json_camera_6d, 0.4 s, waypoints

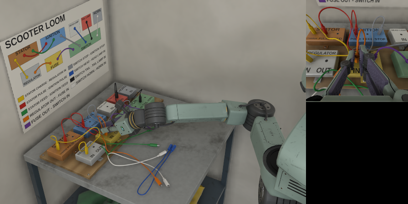R -171 98 1336, -73 24 64, 48 -50 72, 9. Base. Camera 892, -1 -83 -56
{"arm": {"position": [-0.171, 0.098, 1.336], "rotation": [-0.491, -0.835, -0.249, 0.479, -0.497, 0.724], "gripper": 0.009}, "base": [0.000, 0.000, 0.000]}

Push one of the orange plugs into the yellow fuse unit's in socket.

{"arm": {"position": [-0.172, 0.105, 1.342], "rotation": [-0.513, -0.829, -0.224, 0.481, -0.493, 0.724], "gripper": 0.000}, "base": [0.000, 0.000, 0.000]}
